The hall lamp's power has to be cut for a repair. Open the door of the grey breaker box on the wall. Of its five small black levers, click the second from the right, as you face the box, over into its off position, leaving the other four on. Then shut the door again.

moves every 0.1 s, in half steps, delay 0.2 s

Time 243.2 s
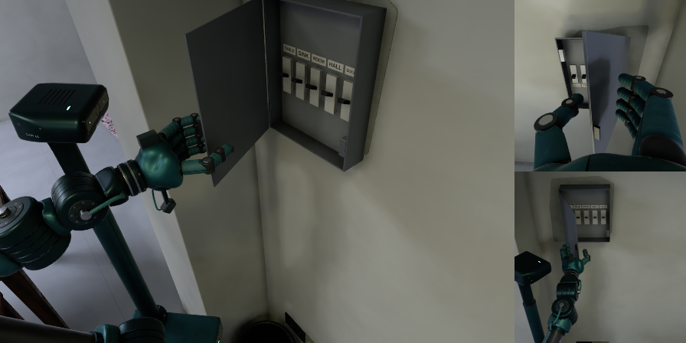C539 R473589386581500559441501581053t500463644i535535647m512535647r488535647l465535647

R463502511500482502500
R467502510498482502500
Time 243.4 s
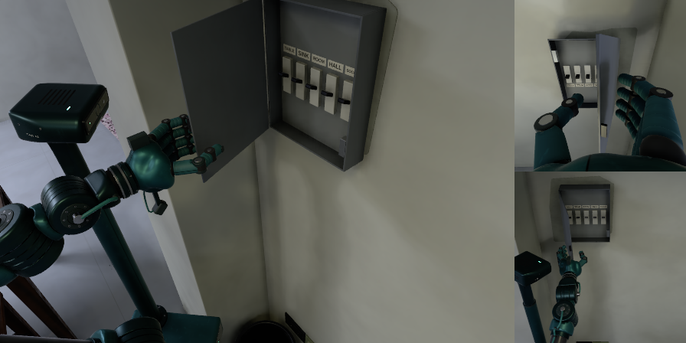C539 R468590387577500564436502577053t500463644i535535647m512535647r488535647l465535647

R477500508498484500500
R489500504498490500500
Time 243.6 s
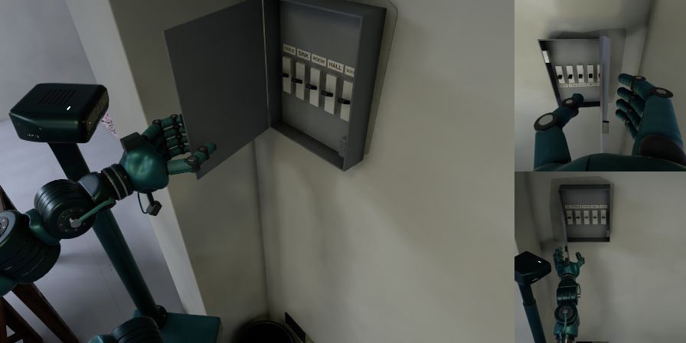C539 R464590388572500569431501572053t500463644i535535647m512535647r488535647l465535647

hold
hold
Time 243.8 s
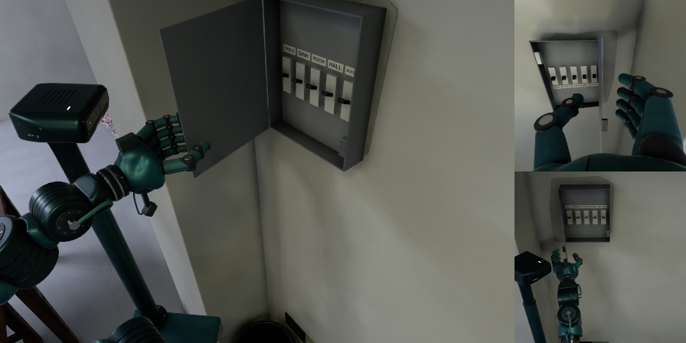C539 R462590389568501574426502568053t500463644i535535647m512535647r488535647l465535647

hold
R488500470504504497500
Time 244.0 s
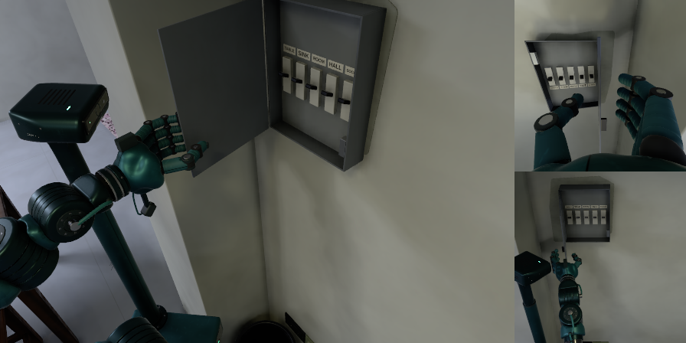C539 R461590389567502575425502567053t500463644i535535647m512535647r488535647l465535647

R481500441507510495500t500502500i500498500m500498500r500498500l500498500
R490488425509518492500t500505500i500495500m500495500r500495500l500495500
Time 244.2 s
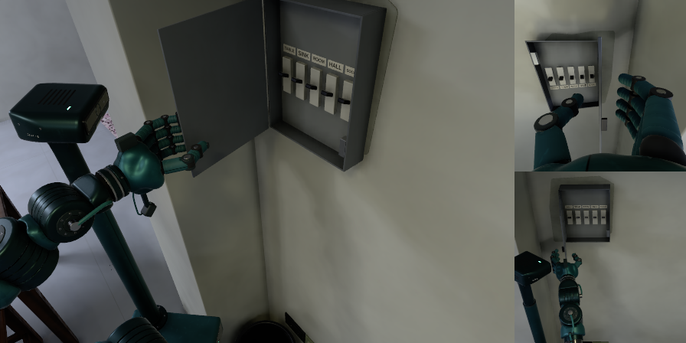C539 R461590389567502574426502567053t500463644i535535647m512535647r488535647l465535647

R519478437507526495500t500509500i500491500m500492500r500491500l500491500
R555464457507530493500t500511500i500489500m500489500r500489500l500489500
